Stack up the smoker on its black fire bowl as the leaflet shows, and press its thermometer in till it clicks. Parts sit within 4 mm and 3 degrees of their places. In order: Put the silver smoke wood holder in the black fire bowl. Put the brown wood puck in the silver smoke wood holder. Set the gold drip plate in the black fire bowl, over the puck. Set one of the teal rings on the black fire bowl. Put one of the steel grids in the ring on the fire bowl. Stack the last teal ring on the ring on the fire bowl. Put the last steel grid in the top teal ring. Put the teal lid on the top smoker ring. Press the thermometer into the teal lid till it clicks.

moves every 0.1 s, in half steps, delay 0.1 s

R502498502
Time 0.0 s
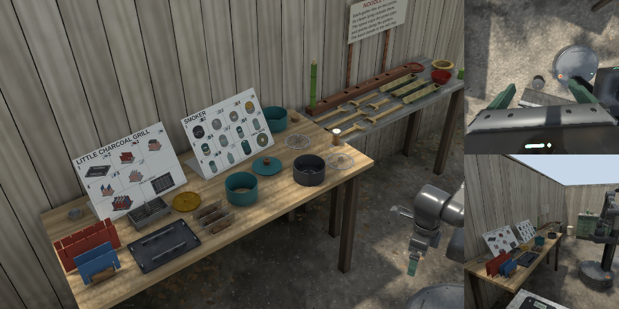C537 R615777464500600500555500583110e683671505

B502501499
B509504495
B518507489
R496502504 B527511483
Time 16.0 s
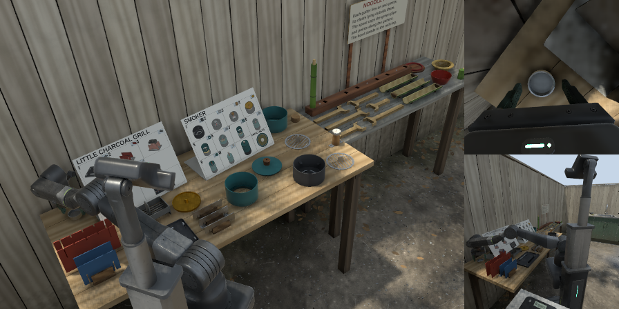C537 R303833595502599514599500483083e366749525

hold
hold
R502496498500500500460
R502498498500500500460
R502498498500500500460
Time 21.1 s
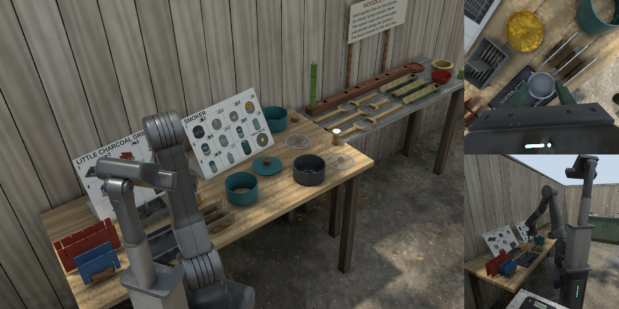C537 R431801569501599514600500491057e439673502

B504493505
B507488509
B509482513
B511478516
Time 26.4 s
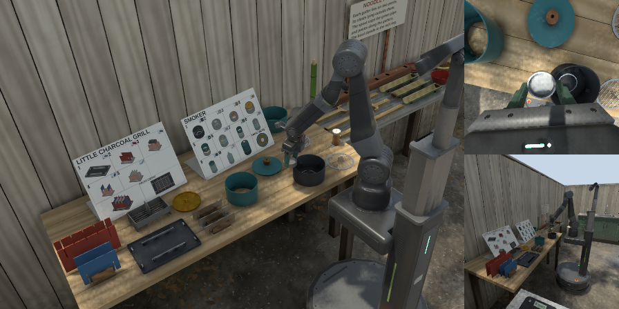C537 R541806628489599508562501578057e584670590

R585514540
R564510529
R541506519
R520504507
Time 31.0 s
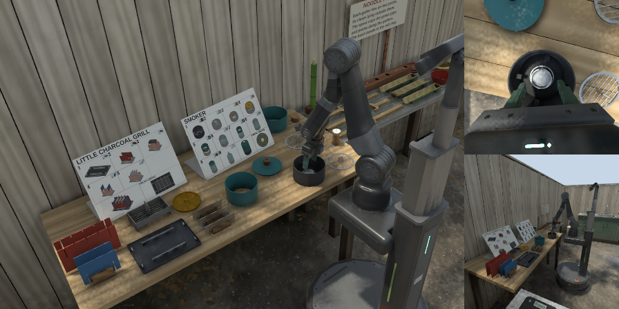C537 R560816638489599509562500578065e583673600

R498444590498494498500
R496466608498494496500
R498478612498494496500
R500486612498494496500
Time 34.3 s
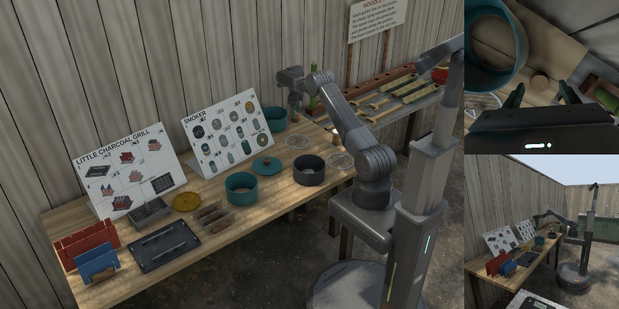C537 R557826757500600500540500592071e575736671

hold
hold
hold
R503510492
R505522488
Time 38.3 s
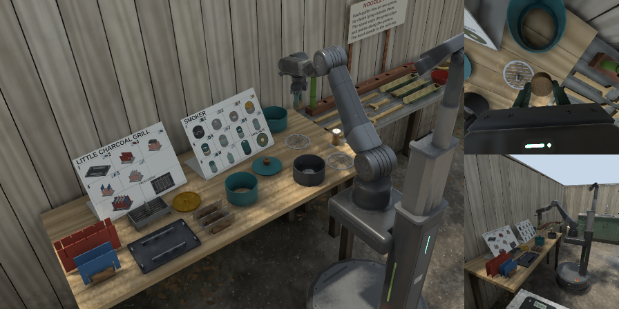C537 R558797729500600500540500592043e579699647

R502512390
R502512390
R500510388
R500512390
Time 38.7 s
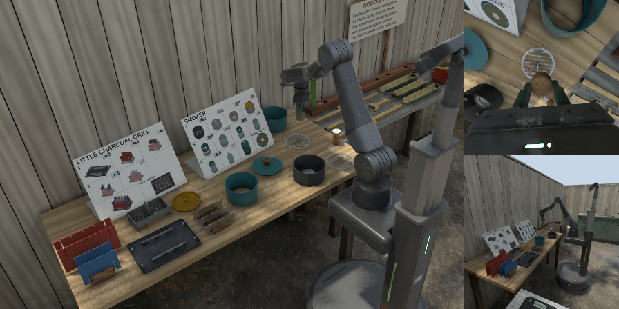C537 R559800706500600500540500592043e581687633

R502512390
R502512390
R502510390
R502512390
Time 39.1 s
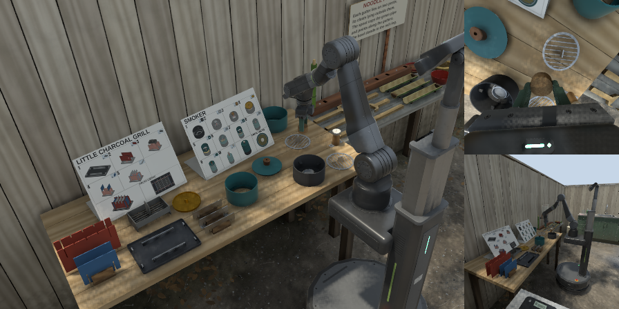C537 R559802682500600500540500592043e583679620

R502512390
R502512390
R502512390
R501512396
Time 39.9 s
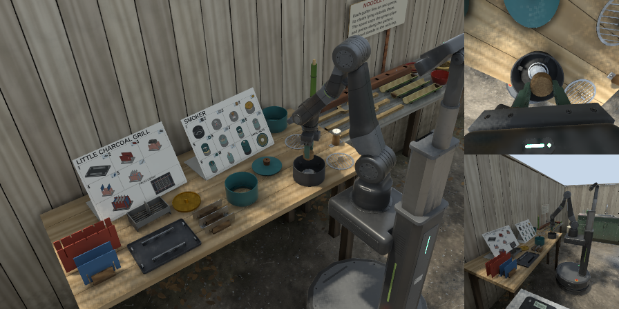C537 R560807640500600500540500592043e587671598

hold
hold
hold
hold
hold
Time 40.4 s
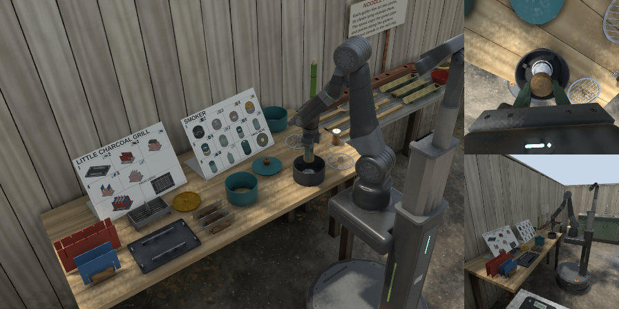C537 R560808637500600500540500592043e587671597

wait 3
R502500500
hold
R500500500
R500500500
hold
R502500500
R502508498
R504522498
R504542498
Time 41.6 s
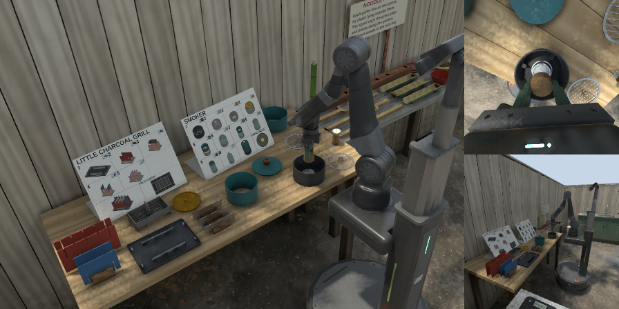C537 R560809638500600500540500592043e586671597

R502558500
R500566500
R502564498
R502550498
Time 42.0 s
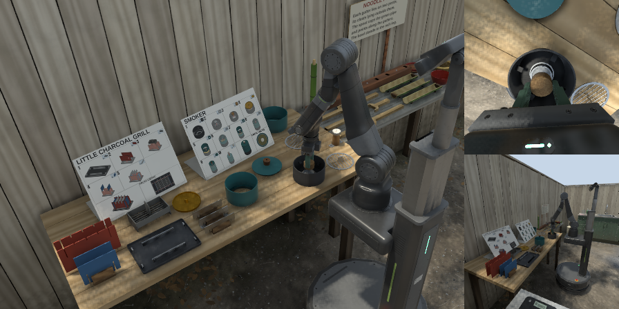C537 R560820637500600500540500592043e576676605

R500536500
R500526500
R502518500
R502508498
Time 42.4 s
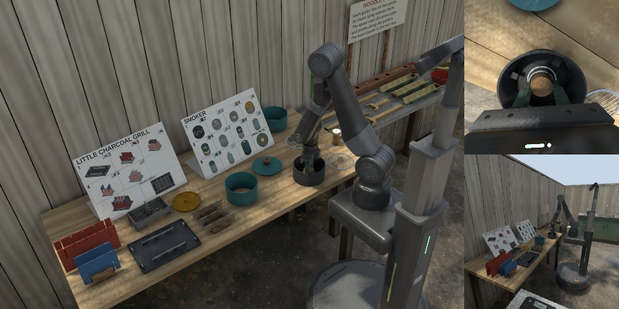C537 R560830637500600500540500592043e567682612

R502502498
hold
hold
R502502500500500500512
hold
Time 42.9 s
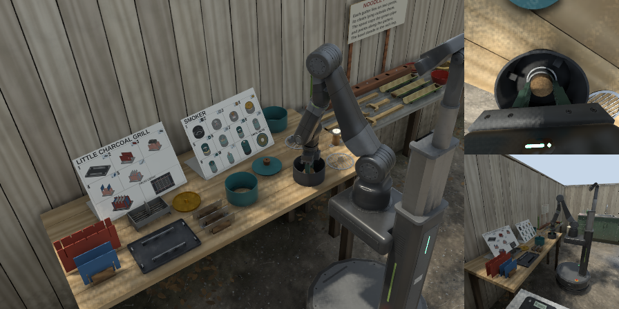C537 R560830637500600500540500592043e567683612

hold
hold
hold
R500498498
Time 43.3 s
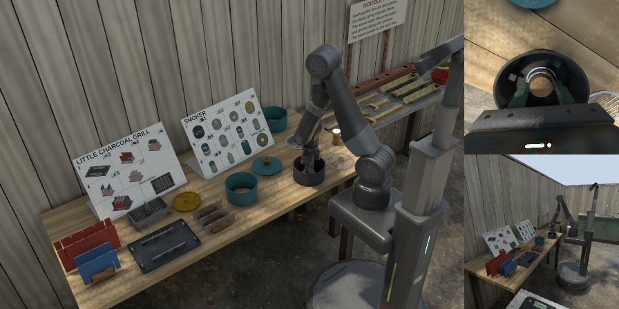C537 R560831638500600500540500592055e566683613

hold
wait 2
R502484500
R502466500
R502438498
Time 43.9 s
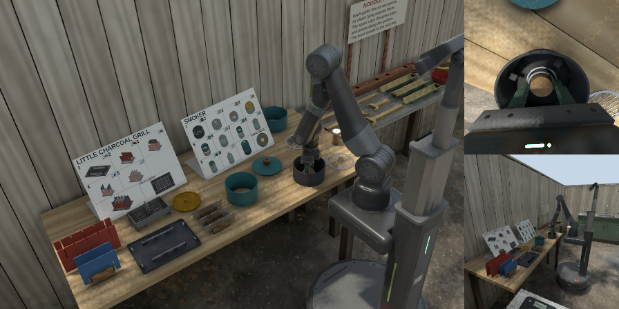C537 R560829637500600500540500592055e567682612

R496416498500500500484
R478406494
R455412489
R425436483
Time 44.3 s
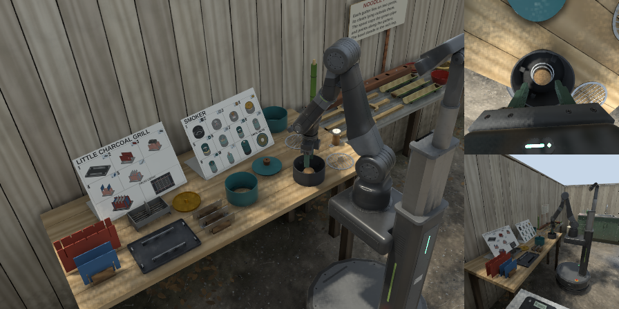C537 R558813637500600500540500592055e581673600

R403460477
R391480476
R392490474
R392498474
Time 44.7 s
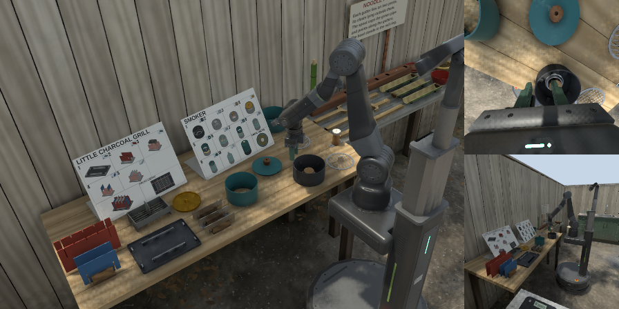C537 R539803633500600500540500592039e581672593

R391502476
R391504476
R392502474
R392502474
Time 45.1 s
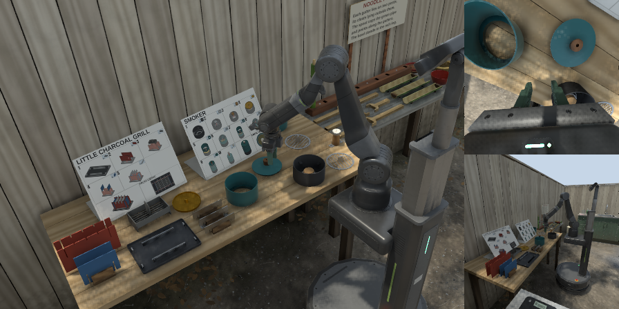C537 R516804627500600500540500592039e568677592

R391502476
R393502476
R393500476
R394500474
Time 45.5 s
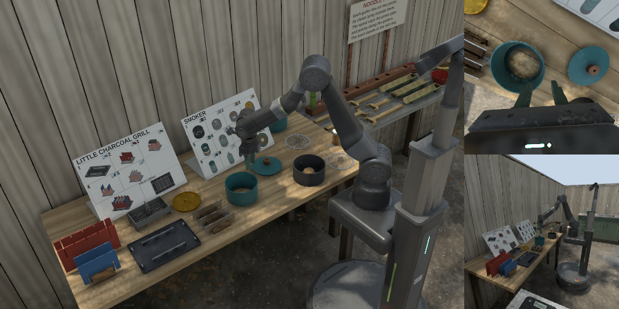C537 R492804622500600500540500592039e554684591

R394502474
R394502474
R393502476
R391502476
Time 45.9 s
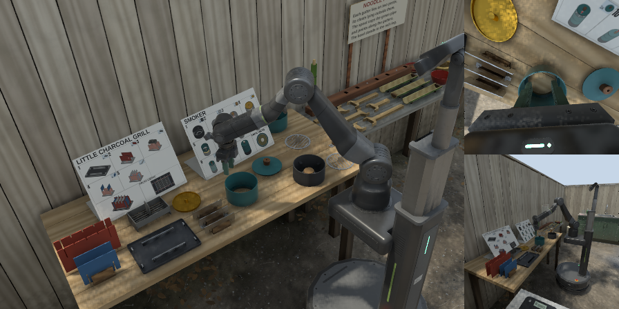C537 R469805616500600500540500592039e541694589

R391504476
R394510474
R397518477
R401534477
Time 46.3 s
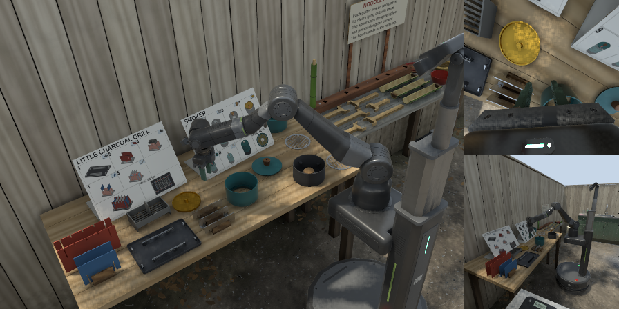C537 R446806611501600500540500592039e526709586

R409550480
R431568485
R455576491
R478564494
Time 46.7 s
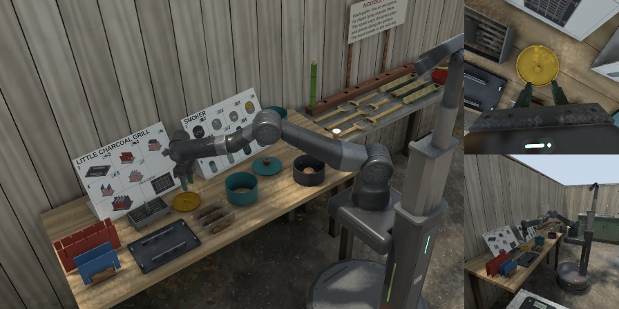C537 R427817607501600500540500592039e513733584

R492542497
R500516498
R502504500
hold
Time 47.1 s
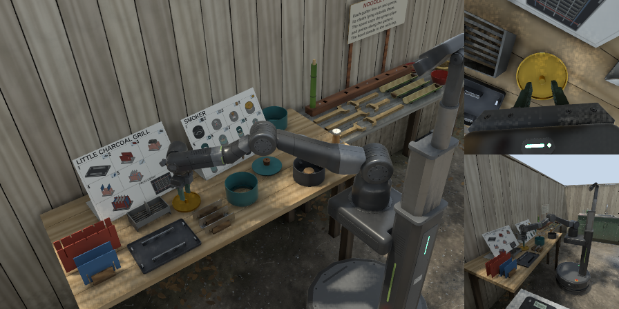C537 R423827606500600500540500592039e510742584

hold
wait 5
R504496498
hold
R504496498
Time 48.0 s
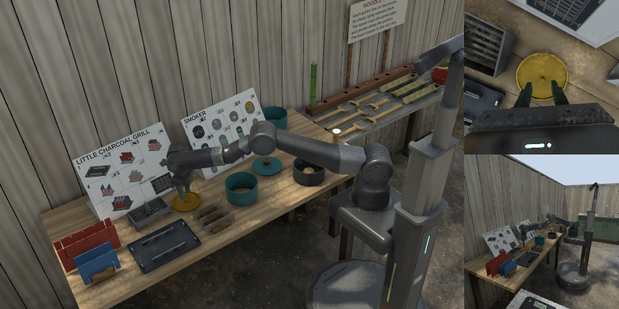C537 R423827606500600500540500592039e510741584

hold
hold
R502504500
R502512500
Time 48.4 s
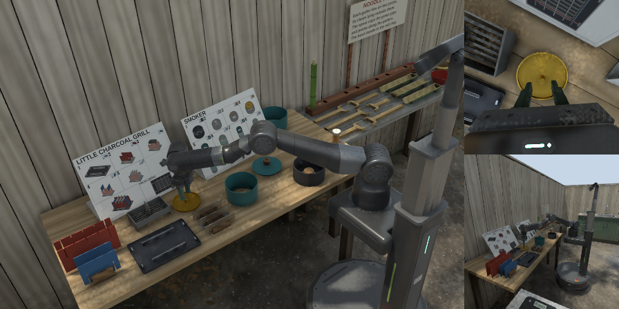C537 R423827606500600500540500592039e510741584

R504524502
R504532502
R502528500
R502518498
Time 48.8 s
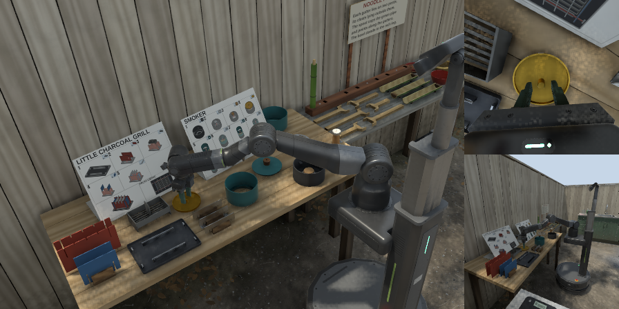C537 R424833606500600500540500592039e509743584

R502506498
hold
R502498500
R502498500500500500461
hold
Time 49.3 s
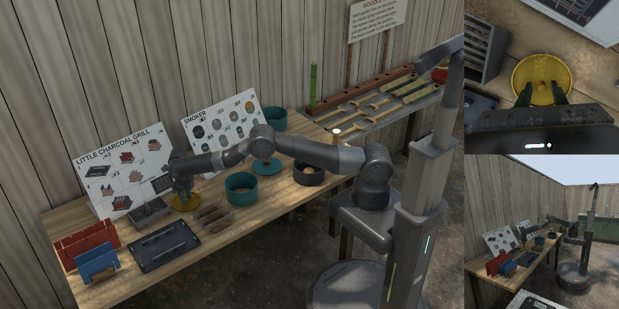C537 R423835606500600500540500592039e509745584

hold
hold
hold
hold
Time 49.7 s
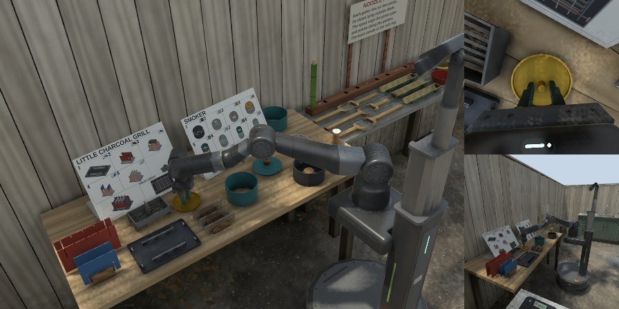C537 R423835606500600500540500592020e508745584

hold
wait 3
R504484500
R504466500
R504438500
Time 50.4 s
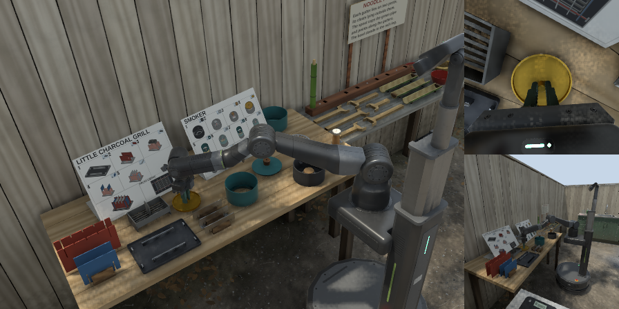C537 R423833606500600500540500592015e509745584

R506414500
R516398501
R530396504
R551402510
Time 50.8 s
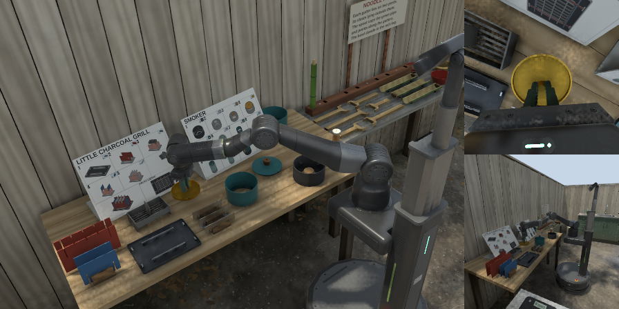C537 R425816607500600500540500592015e512735584

R569416515
R587438518
R599458521
R605478523
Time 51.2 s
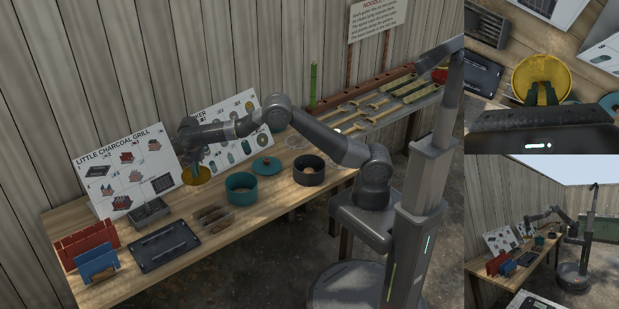C537 R441800610500600500540500592015e523713585

R609494522
R609504522
R609506524
R609508524
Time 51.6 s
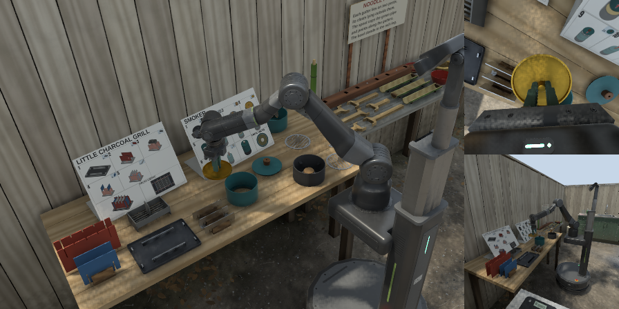C537 R463800615500600500540500592015e538697588

R609508524
R609508522
R607508522
R607508522
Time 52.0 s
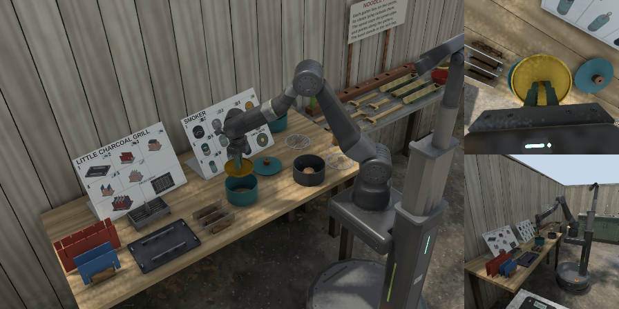C537 R486802620500600500540500592015e550687590

R609508524
R609508524
R609510524
R609510522
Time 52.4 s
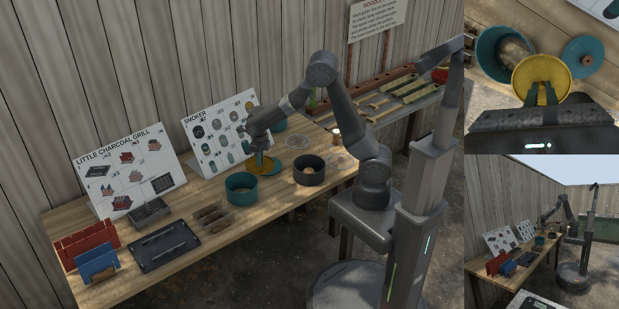C537 R508804626500600500540500592015e562680592

R609508522
R607508524
R607508524
R607510524
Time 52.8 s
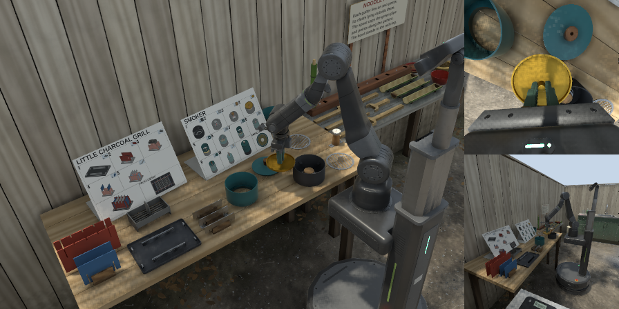C537 R531807631500600500540500592015e573675594

R607510522
R601508521
R591506518
R567506515
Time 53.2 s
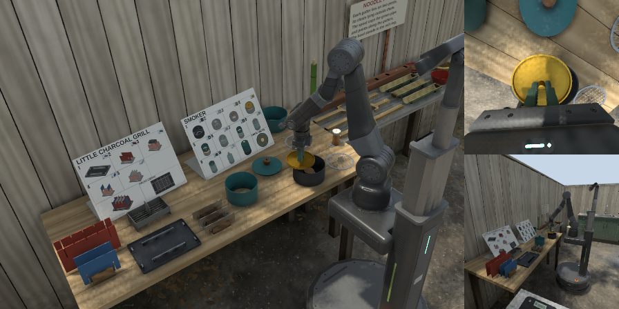C537 R552809636500600500540501592015e582672597

R541504509
R520500505
hold
R500498500
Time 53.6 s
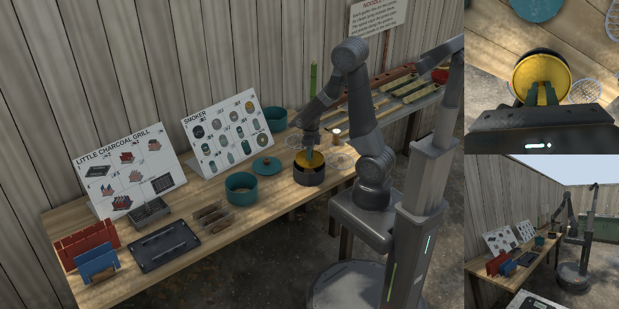C537 R560810638500600500540500592015e585671598

hold
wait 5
R500500500
hold
hold
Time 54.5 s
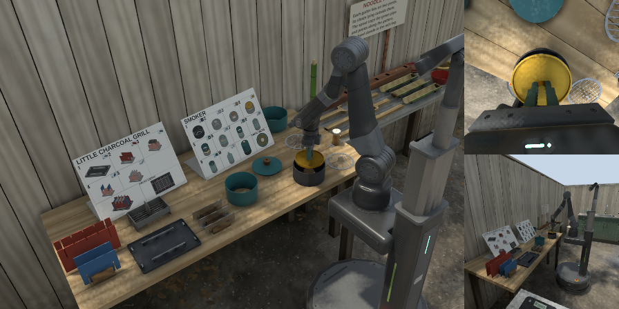C537 R560810638500600500540500592015e585672598

hold
R500508498
R500518498
R500534500
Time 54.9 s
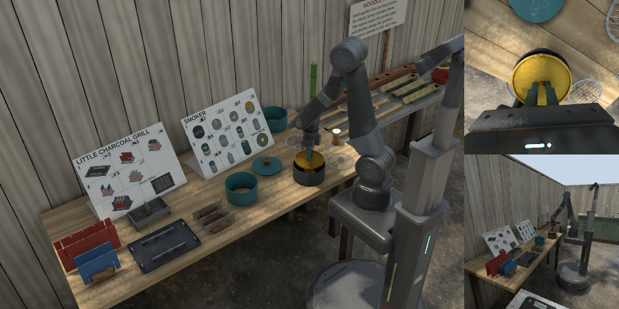C537 R560811637500600500540500592015e584672599

R500544500
R502540498
R502530498
R502522498
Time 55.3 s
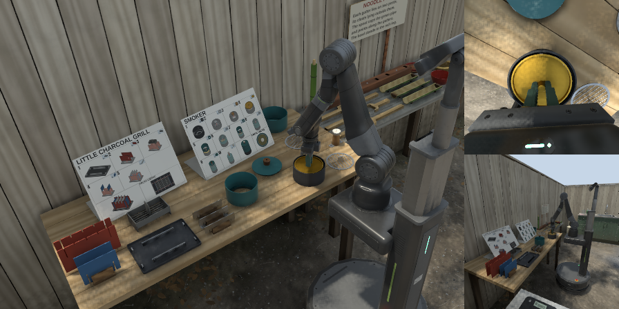C537 R560820638500600500540500592015e577676604

R502518500
hold
hold
R500502498500500500515
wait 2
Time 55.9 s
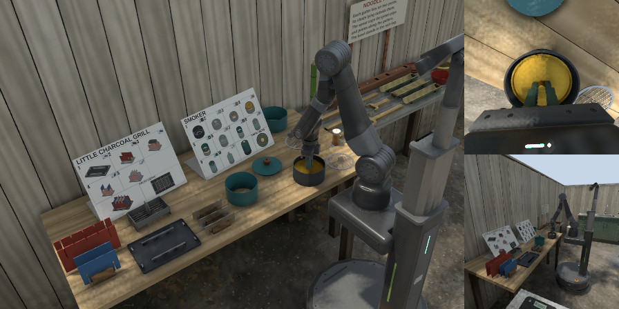C537 R560823638500600500540500592015e573678607

hold
hold
R502498500
R502498500
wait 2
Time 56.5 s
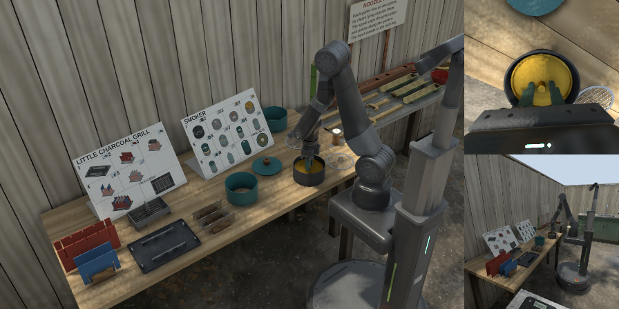C537 R560823638500600500540500592030e573678607

R500486500
R500468500
R494444498
R484426495
R455428491
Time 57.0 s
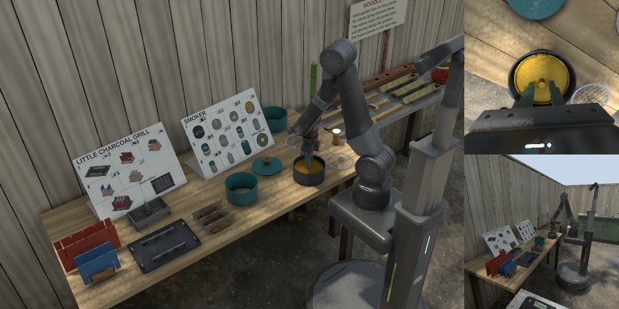C537 R559817638500600500540500592030e579675603

R423444487
R401466485
R395482485
R393494484
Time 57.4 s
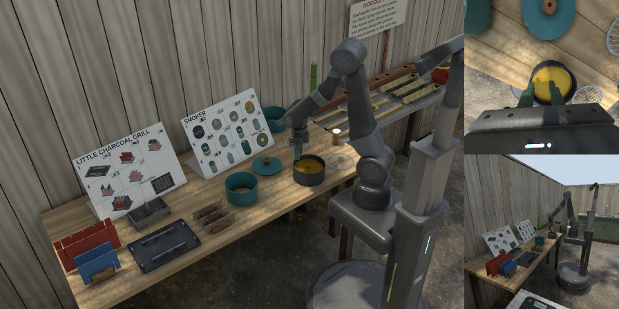C537 R545805635500600500540500592030e582672595

R393500482
R393504482
R395506483
R395510485
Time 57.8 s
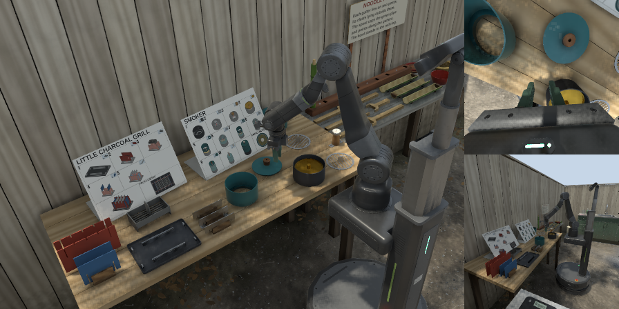C537 R522804631501600500540500592030e570676594

R397514485
R405520485
R417524486
R445524490
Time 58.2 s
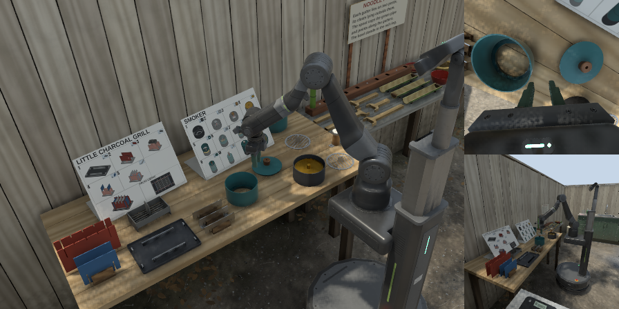C537 R497808627501600500540500592030e553686594

R472522496
R492512499
hold
hold
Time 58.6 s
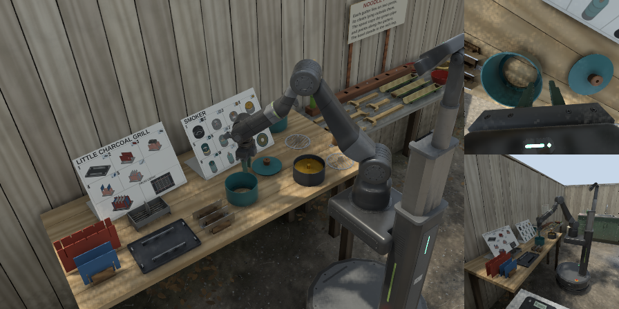C537 R491812627500600500540500592030e549688594

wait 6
R504498498
hold
hold
hold
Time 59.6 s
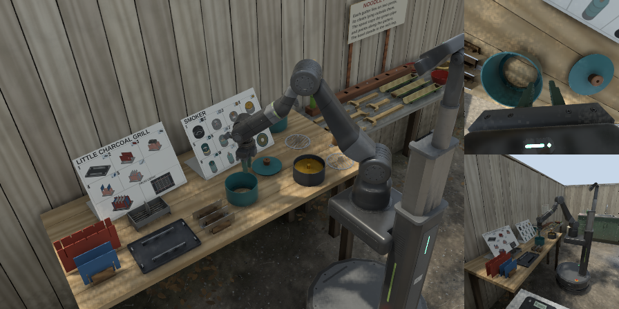C537 R491812626500600500540500592030e549688594

R502508500
R504520500
R504536500
R502544500
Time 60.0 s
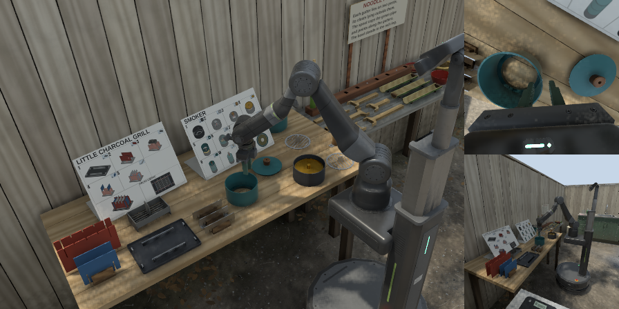C537 R492815627500600500540500592030e548689595

R502540500
R502526500
R504512500
hold
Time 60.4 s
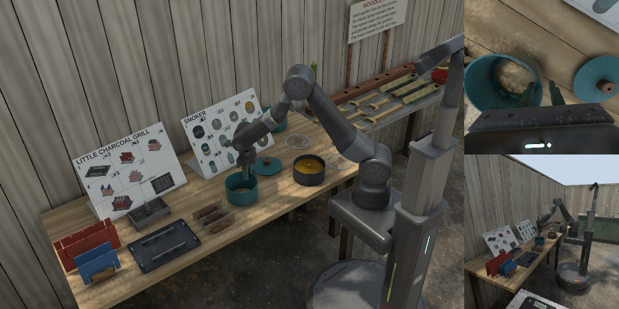C537 R491823627500600500540500592030e543693596

hold
R502498500500500500470
hold
hold
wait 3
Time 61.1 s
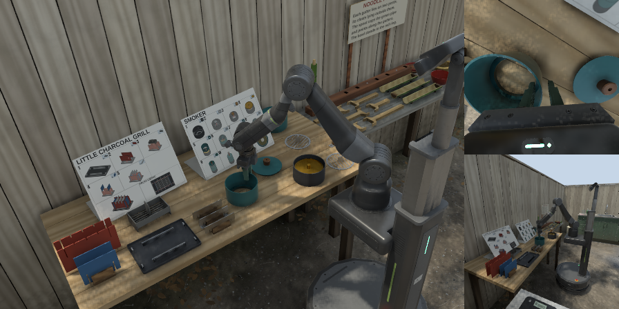C537 R492823627500600500540500592015e543694596

hold
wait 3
R502486498
R502468498
R504440500500500502500
